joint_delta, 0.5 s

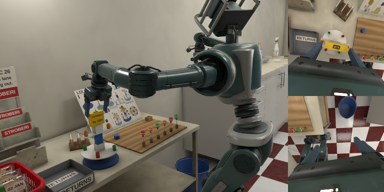R joints 142 89 -117 124 -75 110 -143, 307 -383 318, 0 0 -100, 0 -100 0, 110. L joints 97 71 -92 98 -91 75 13, 513 376 246, 33 -9 -94, -26 -97 0, 84. Torso joints 390. Base. Camera -250 1166 565, 52 -82 -24, -85 -53 -6

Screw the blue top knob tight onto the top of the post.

R500501500501500500500500 L521326487430502571686500 B500500500
